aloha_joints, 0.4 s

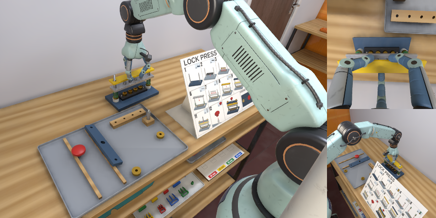R joints 0 51 58 -1 65 -63, 650 0 123, 0 -1 -100, 45 89 -1, 44, tips 0 -28 146, 24 13 145, -30 17 146. Torso joints 309. Base. Camera -29 428 612, 57 -52 -64, -61 -79 9
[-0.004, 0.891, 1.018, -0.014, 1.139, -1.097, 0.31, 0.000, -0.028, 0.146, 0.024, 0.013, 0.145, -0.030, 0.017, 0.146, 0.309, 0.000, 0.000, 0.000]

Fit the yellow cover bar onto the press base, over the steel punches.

[-0.007, 0.921, 1.006, -0.025, 1.129, -1.090, 0.20, 0.000, -0.026, 0.145, 0.022, 0.014, 0.145, -0.024, 0.013, 0.144, 0.309, 0.000, 0.000, 0.000]
